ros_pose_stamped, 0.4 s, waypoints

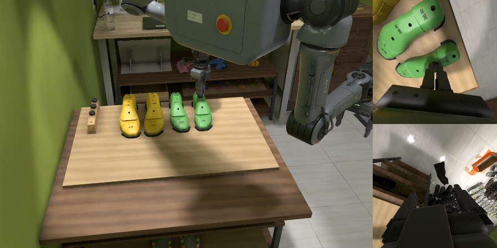R 425 -276 162, 0 0 -100, 0 -100 0, 94. L 319 369 119, 0 0 -100, 98 19 0, 10. Base. Camera -768 -568 892, 61 57 -55, 68 -73 -1
right_pose: {position: {x: 0.4248, y: -0.2764, z: 0.1623}, orientation: {x: -1.000, y: 0.000, z: 0.000, w: 0.000}}
right_gripper: {position: 0.0940}
left_pose: {position: {x: 0.3189, y: 0.3686, z: 0.1190}, orientation: {x: 0.638, y: 0.770, z: 0.000, w: 0.001}}
left_gripper: {position: 0.0103}
base: {forward: 0.0000, left: 0.0000, turn_left: 0.000}

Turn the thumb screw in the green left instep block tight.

right_pose: {position: {x: 0.4246, y: -0.2765, z: 0.1627}, orientation: {x: -1.000, y: 0.000, z: 0.000, w: 0.000}}
left_pose: {position: {x: 0.3181, y: 0.3678, z: 0.1123}, orientation: {x: 0.831, y: 0.556, z: 0.000, w: 0.001}}
base: {forward: 0.0001, left: 0.0002, turn_left: -0.001}
